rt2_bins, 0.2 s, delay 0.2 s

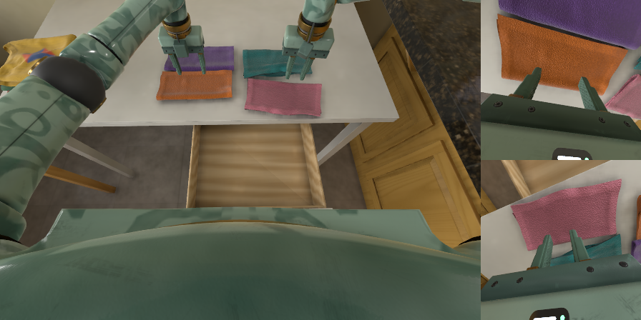R 572 -162 890, -2 0 -100, 10 99 0, 32. L 627 160 857, -1 0 -100, 4 -100 0, 68. Base. Head 0 69. Camera 145 0 1291, 36 0 -93, 0 -100 0

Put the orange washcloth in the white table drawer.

0 128 128 128 128 128 128 181 128 128 112 128 128 128 97 128 128 128 128 128
